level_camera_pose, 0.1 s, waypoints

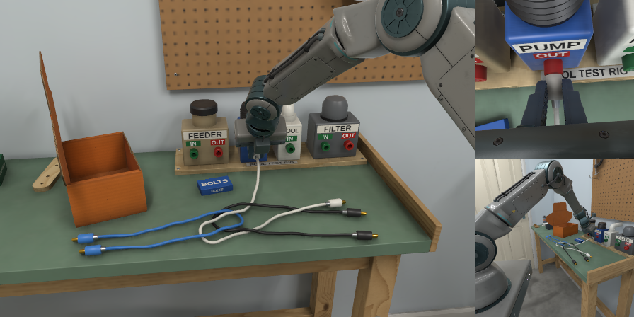R 40 453 903, -6 82 57, 99 -1 11, 16. Camera 1333, 0 46 89, 100 1 0
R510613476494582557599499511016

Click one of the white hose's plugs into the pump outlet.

R510613475495582557599499510000
